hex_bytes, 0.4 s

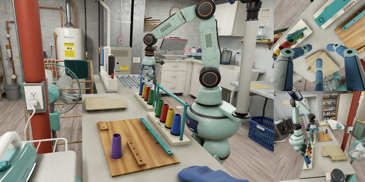R 90 271 1184, 1 100 0, -80 1 -60, 44, tips 0 -30 147, 26 15 146, -26 15 146. Base. Camera 525, 2 29 96, 100 -5 0

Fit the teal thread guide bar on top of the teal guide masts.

8D29E88E37F67F2BA1B11800800800800800800800800800800800800
